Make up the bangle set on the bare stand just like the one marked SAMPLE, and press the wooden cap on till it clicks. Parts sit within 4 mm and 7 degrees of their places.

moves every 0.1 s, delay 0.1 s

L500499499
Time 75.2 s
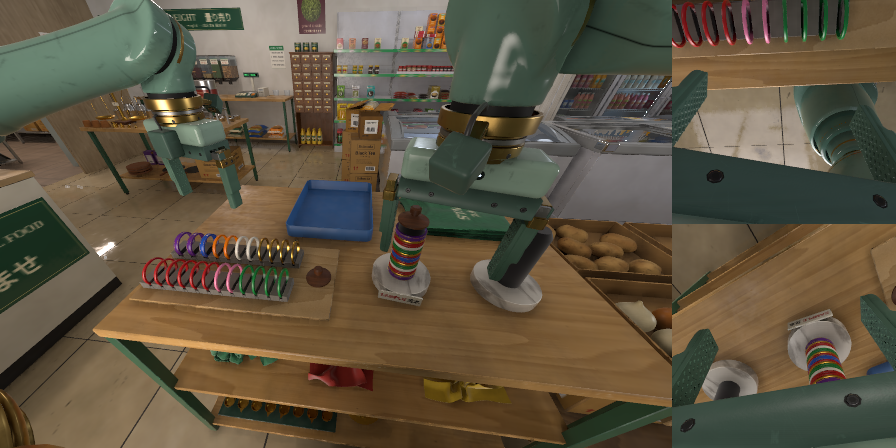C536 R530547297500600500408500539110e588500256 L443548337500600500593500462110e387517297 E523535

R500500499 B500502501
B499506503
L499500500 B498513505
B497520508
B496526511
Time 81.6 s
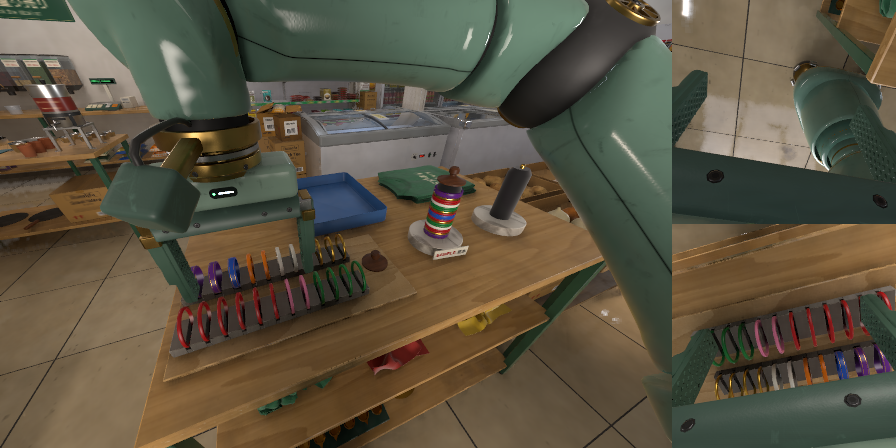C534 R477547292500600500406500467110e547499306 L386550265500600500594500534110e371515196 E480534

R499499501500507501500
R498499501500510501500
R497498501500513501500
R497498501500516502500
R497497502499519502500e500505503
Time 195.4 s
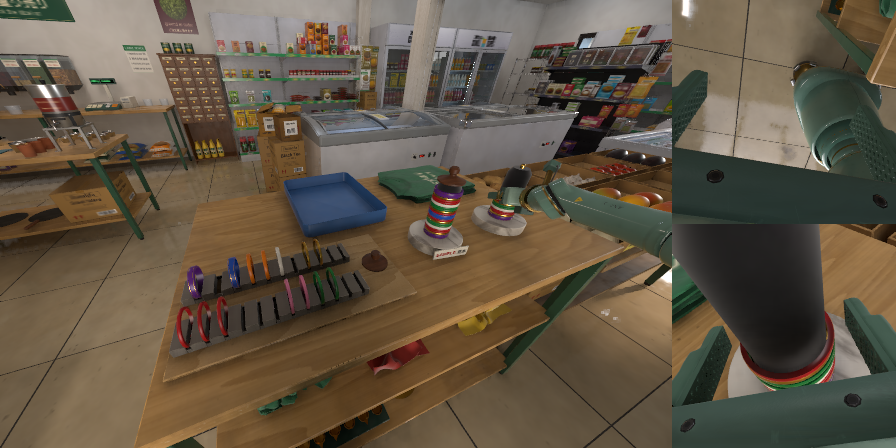C534 R637580407523542588597500475088e621547288 L386549265500600500594500534110e371515196 E480534

R494492475499501502500
R491489467498501502500
R487487458497501503500
R482487454496502504500
R475488455495503505500
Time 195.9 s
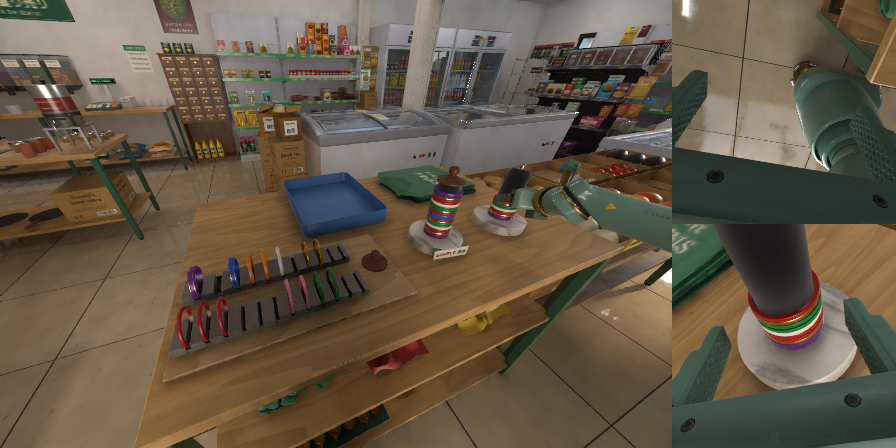C534 R631575389524547585596503471088e630543272 L386549265500600500594500534110e371515197 E480534

R468491458493503507500
R462494462492504508500e506500485
R457495465491505509500e502502495
R454496468490505509500
R452497470490504509500
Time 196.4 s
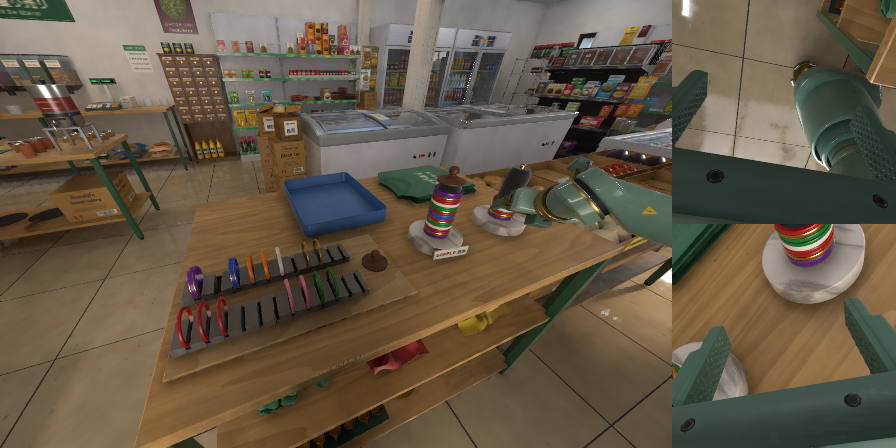C534 R610572369523561576592512463088e633543265 L386549265500600500594500534110e371515197 E480534

R451497472490505510500
R450497474490505510500
R449498476490505510500
R448498477490505510500
R447498479490505509500
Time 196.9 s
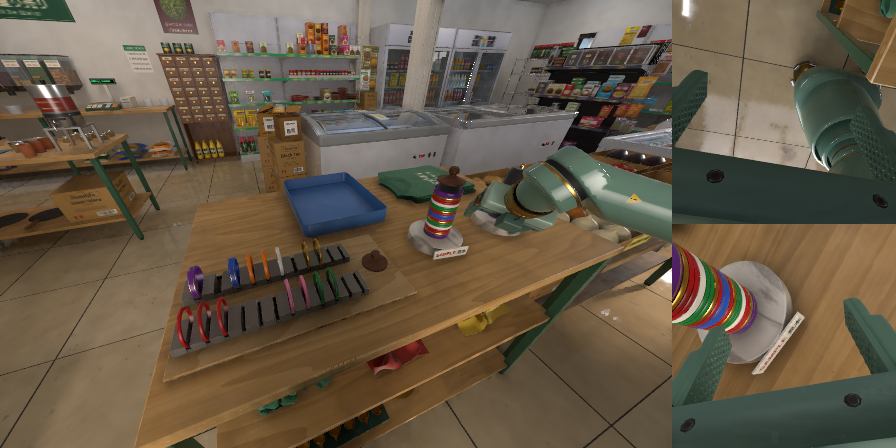C534 R584570355517576563585521452088e629542276 L386550265500600500594500534110e371515197 E480534

R446498480490505509500
R444499482490505510500
R444499484490505510500e472493538
R444499486490505510500e469492537
R444499488490505509500
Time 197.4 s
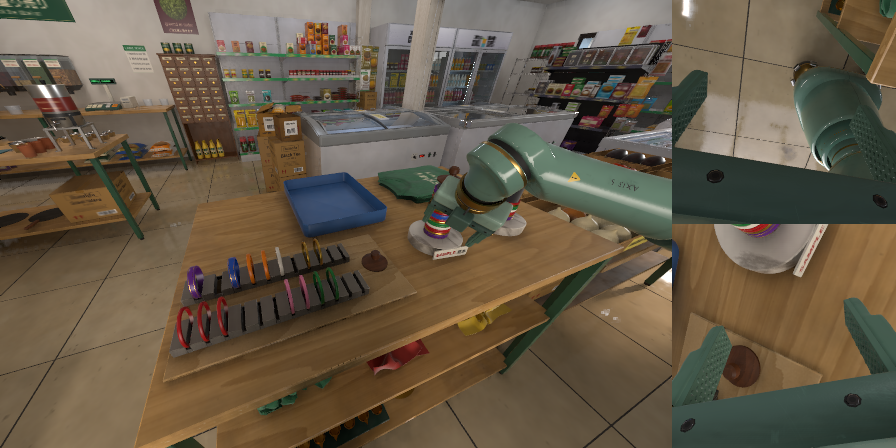C534 R555570347508588547576526440088e615539295 L386550265500600500594500534110e371515197 E480534

R443500489490505509500
R444500491491505509500
R444500493491504510500
R444500494491504510500
R444500495491505509500
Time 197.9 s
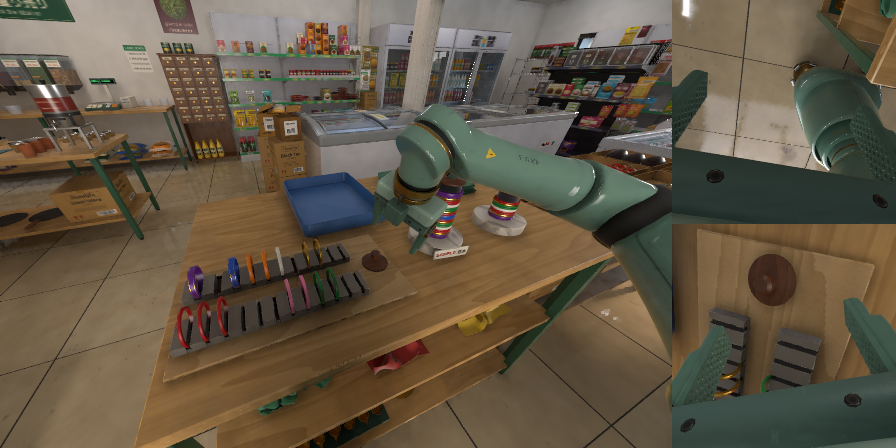C534 R525570342496595531565526429088e594539312 L386549265500600500594500534110e371515197 E480534

R443500495492505509500
R444500496492504510500
R443500496492504510500
R444499496492505510500
R443499496492505510500
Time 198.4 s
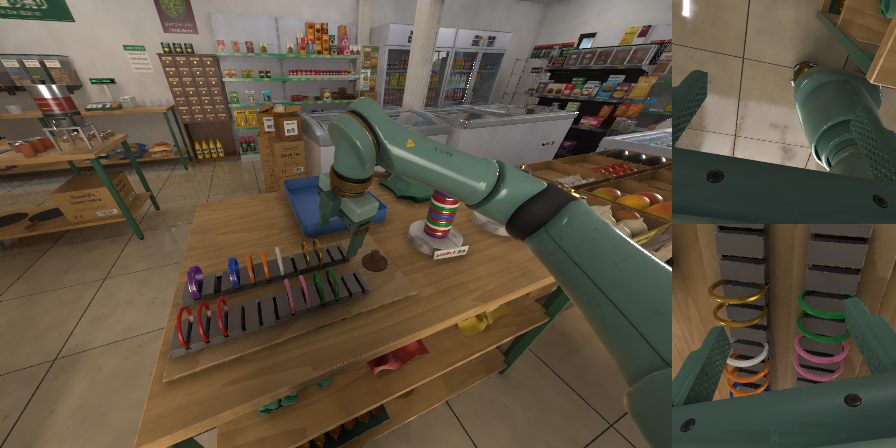C534 R494570340482597517554524419088e570543320 L386549265500600500594500534110e371515196 E480534

R444499496492505510500
R444500496491505510500
R444499497492505510500
R444499497492505510500
R444500497492505510500
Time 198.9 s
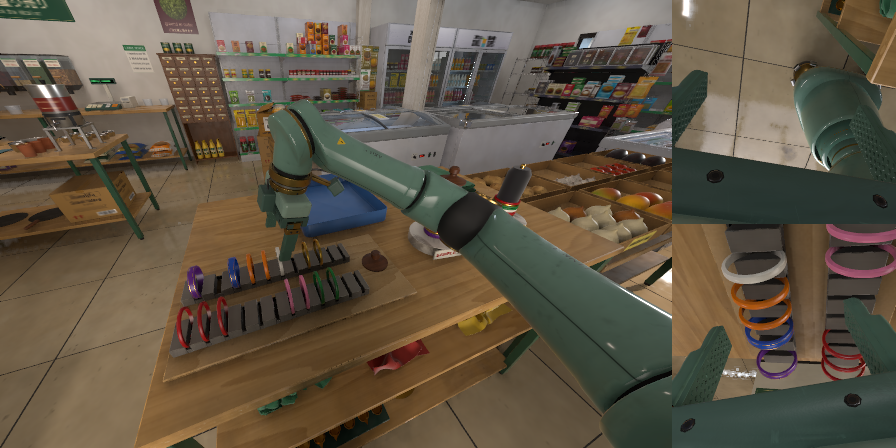C534 R464570339467594503542517411088e545548319 L386549265500600500594500534110e371515196 E480534

R446503498493505509500
R456512500495504508500
R469520501497502506500
R484521503499501504500
R494517503500501502500
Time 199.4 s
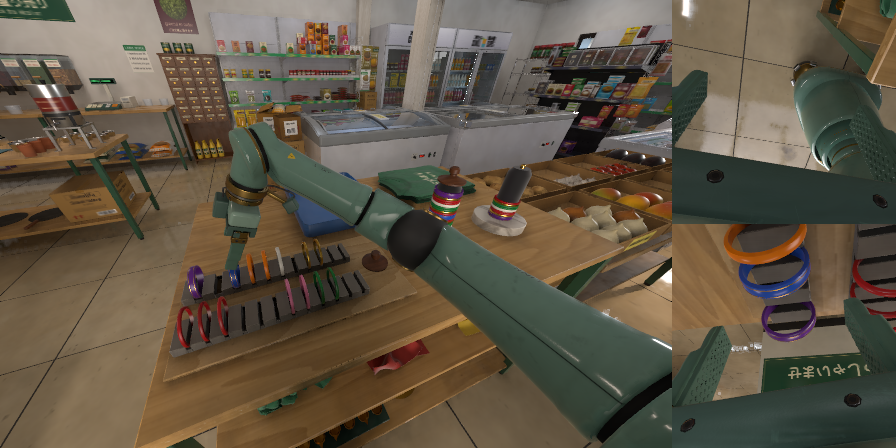C534 R444577338457590496536513407088e530553315 L386550265500600500594500534110e371515196 E480534

R500509502
hold
hold
hold
R500504500
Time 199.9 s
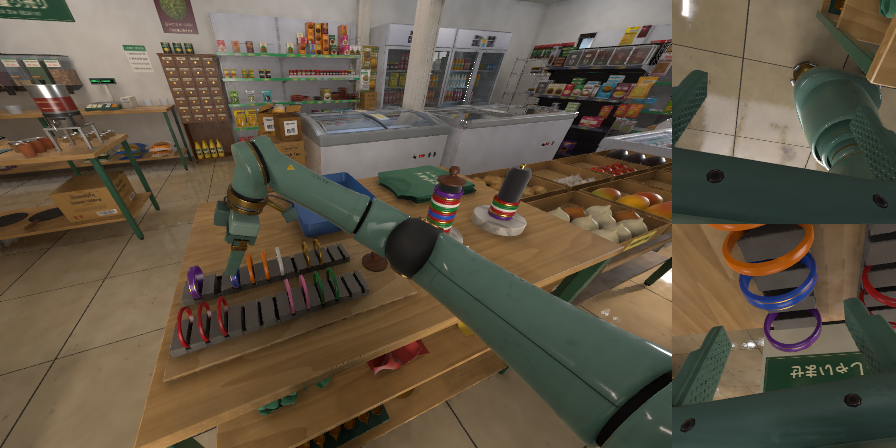C534 R444580339456590496535513407088e530555315 L386549265500600500594500534110e371515196 E480534

R500509501
R499517502
R499523503
R499524503
R499524503
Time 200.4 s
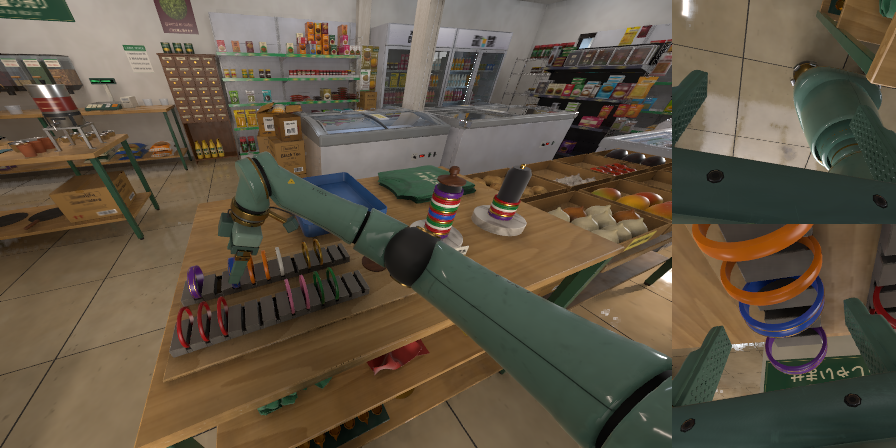C534 R443591341456590496535513407088e530560313 L386550265500600500594500534110e371515196 E480534

R499518502
R500512501
R500506500
hold
hold
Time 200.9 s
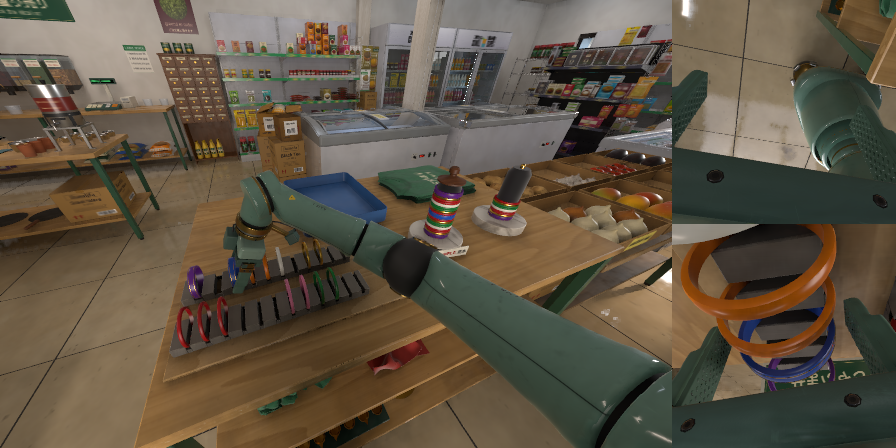C534 R443595341456590496535513407088e530563312 L386549265500600500594500534110e371515196 E480534

R501499499500500500476
hold
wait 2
R500498500
R500493500500500500490
R500485499
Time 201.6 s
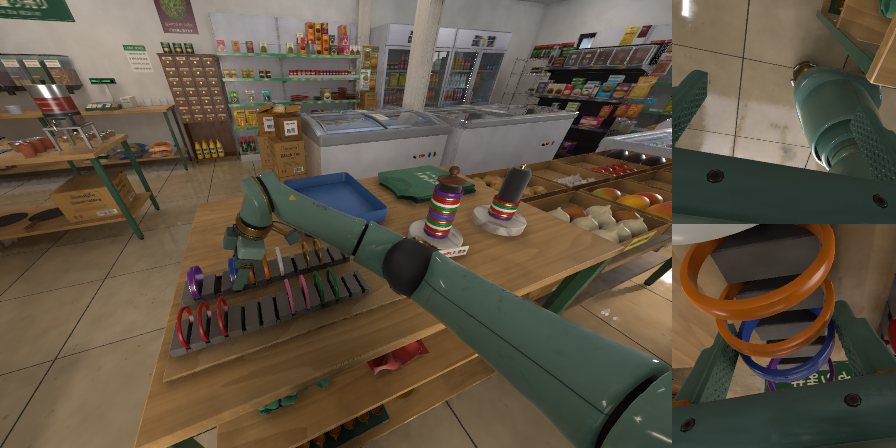C534 R443595341456590496535513407071e530563313 L386550265500600500594500534110e371515196 E480534

R501473497
R504463496
R513456496502499498500
R524456498503498496500e514476509
R537466502505497494500
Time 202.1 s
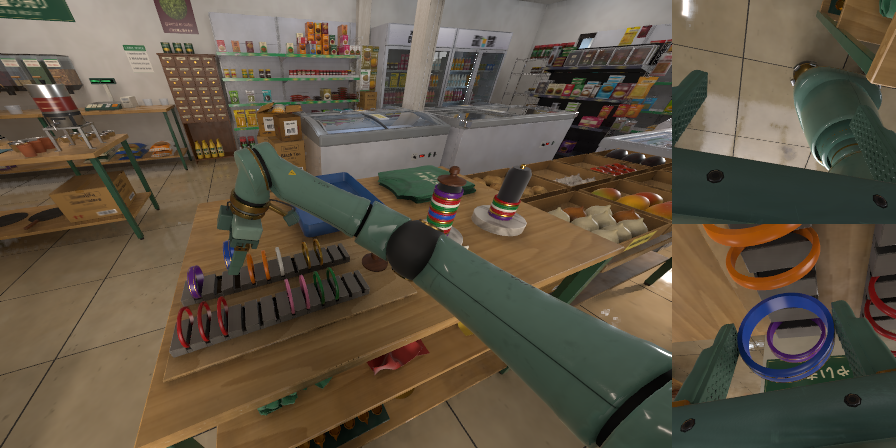C534 R447577340458591498536515408071e533552316 L386549265500600500594500534110e371515196 E480534

R548477506507496493500
R555482508508495491500
R557484509508495491500
R556485510508495490500
R556486510508495490500
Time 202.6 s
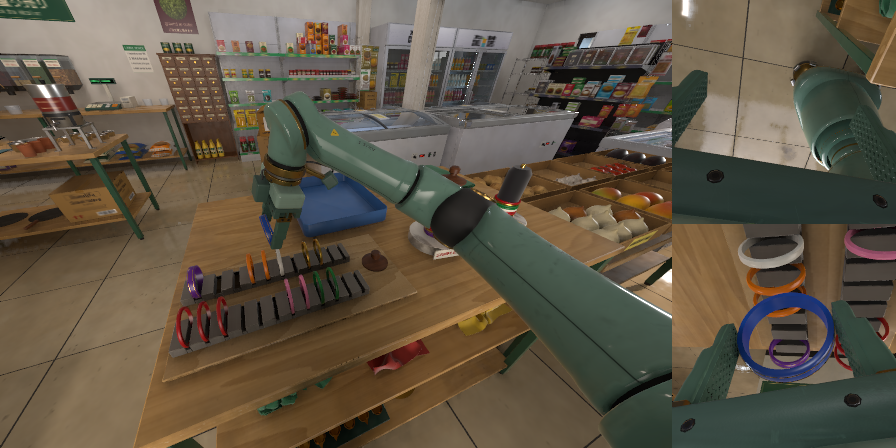C534 R473566343470595508545522413071e554542320 L386549264500600500594500534110e371515196 E480534

R556485510508495490500
R556484510508495491500
R556484510508495491500
R557485510508495490500
R556484510508495490500
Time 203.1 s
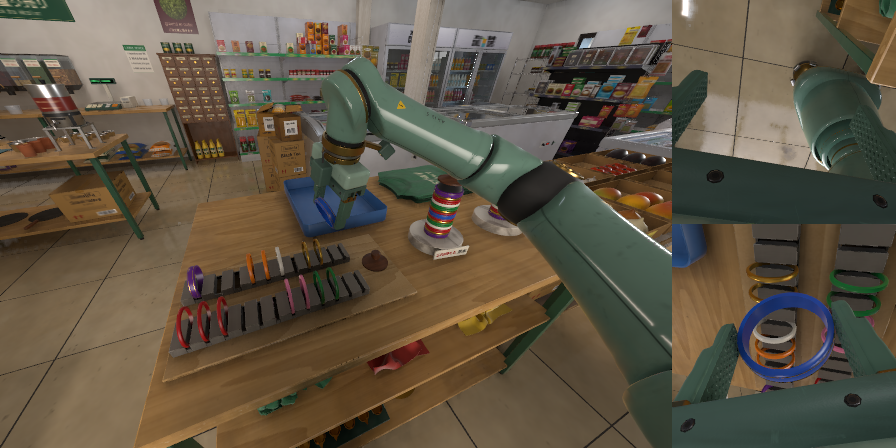C534 R502558348484596521556526422071e576532318 L386549264500600500594500534110e371515196 E480534

R555484510508495491500
R556484510508495491500
R556484510508495491500
R555484510508496490500
R556484511509496490500
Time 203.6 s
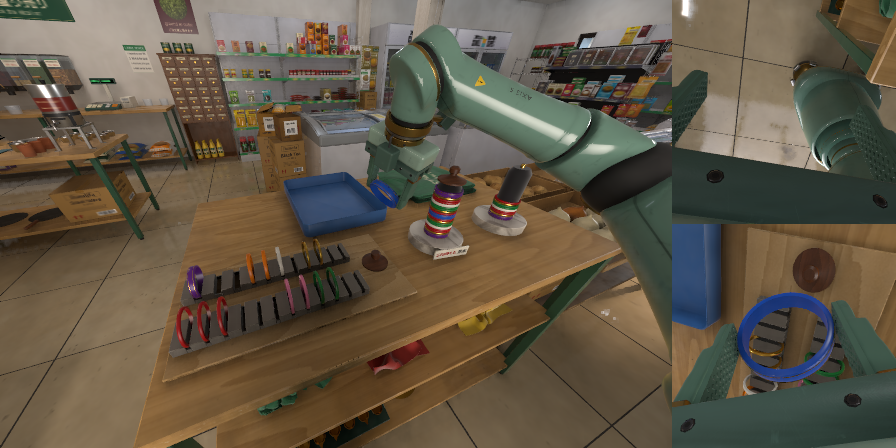C534 R532549354497594534567527431071e596525308 L386549264500600500594500534110e371515196 E480534

R555485512509495491500
R556486514509495491500
R555488516509495490500
R555489518509495490500
R554491519509495490500
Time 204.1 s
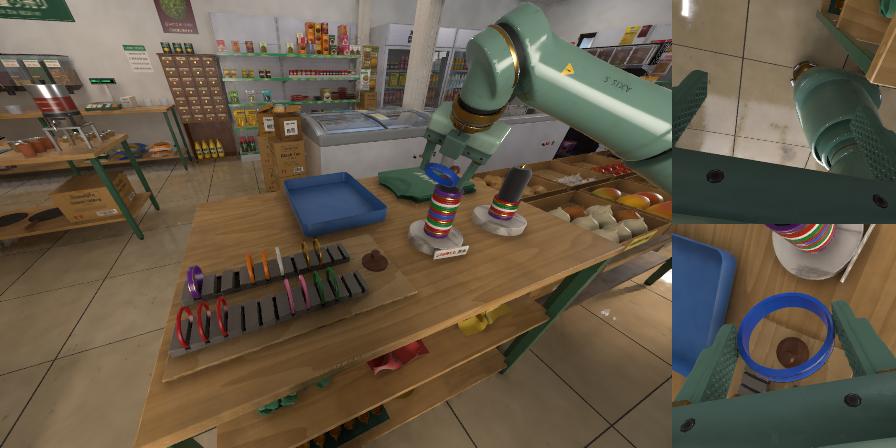C534 R561542361508586550578525443071e611526297 L386549264500600500594500534110e371515196 E480534

R554493521510495490500
R553495523510495490500
R552497524509495491500
R551498526510495491500
R551500528510495490500
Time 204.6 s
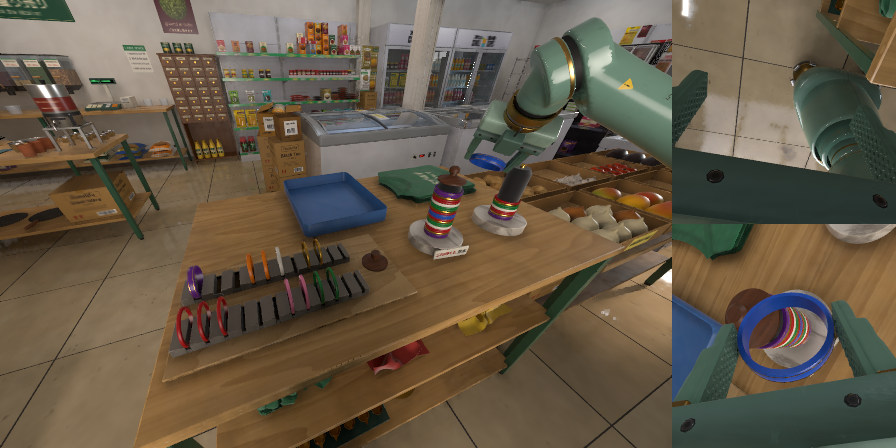C534 R592540374518574565587519455071e621533288 L386549264500600500594500534110e371515196 E480534

R549502529510495490500
R548504531510495491500
R546506532510495491500
R545508533510495491500
R543509534510495491500
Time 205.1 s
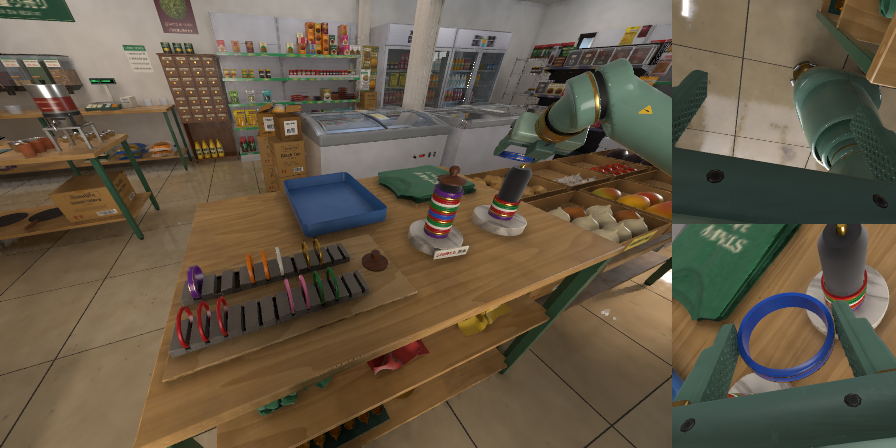C534 R615542389522560577593510465071e624537284 L386549264500600500594500534110e371515196 E480534

R541510535510495491500
R537511532509496492500
R531510528508497493500e494500509
R522506520506497495500
R514503513504498497500
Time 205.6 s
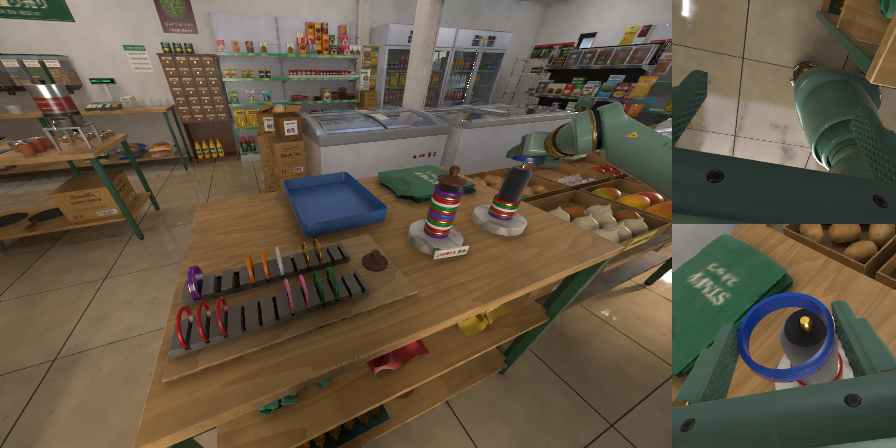C534 R634548406524545586596501473071e621538288 L386549264500600500594500534110e371515196 E480534

R507502506
hold
hold
hold
hold
hold
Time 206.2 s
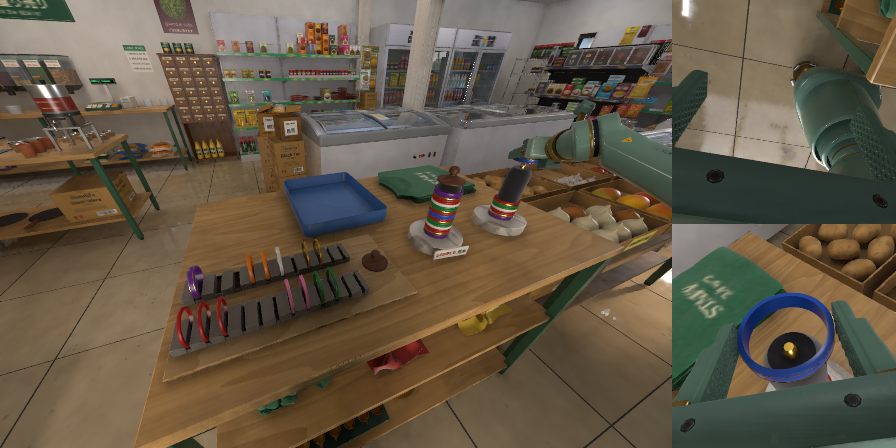C534 R637549408523543587597500474071e620539289 L386549265500600500594500534110e371515196 E480534

R499499500
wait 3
R499504499
R499510498
R500517498
R501522499499500499500
